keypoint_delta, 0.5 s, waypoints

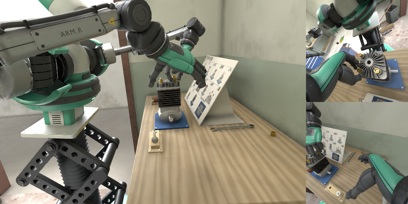R 51 97 473, -8 82 57, 99 0 14, 96, tips 15 -17 120, 21 111 121, 4 111 122, -13 112 119, -28 109 99. L 84 138 741, 0 100 0, 88 0 47, 20, tips 15 -30 124, 24 -65 125, 6 -64 126, -10 -40 66, -22 -39 59. Base. Camera 347, -3 30 95, 100 9 0

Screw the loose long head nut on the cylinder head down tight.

R500500501t500500500i500501499m500499501l500500501 L500500501483501502515501496t500498500i500508500m500511500r500500500l501500499 B500500500
